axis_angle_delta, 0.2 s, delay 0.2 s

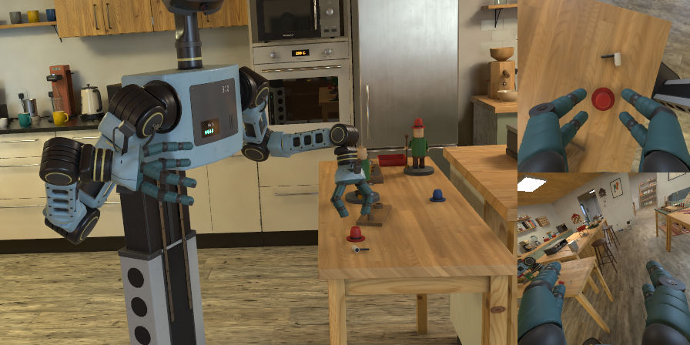R 286 -364 358, 75 64 -19, 56 -76 -33, 112, tips 19 -66 131, 19 66 131, -19 66 131, -19 -66 131. L 337 332 84, 22 -26 -94, -77 -63 0, 46, tips 19 31 131, 19 -31 131, -19 -31 131, -19 31 131. Base. Camera 953 -1235 599, -49 84 -22, 87 49 -7

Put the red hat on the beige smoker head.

right position: 0.0 0.0 0.0
left position: 1.0 -1.0 -3.1; gripper: 4.6; thumb: 0.0 0.0 0.0; index: 0.0 0.0 0.0; middle: 0.0 0.0 0.0; ring: 0.0 0.0 0.0
base: 0.0 0.0 0.0
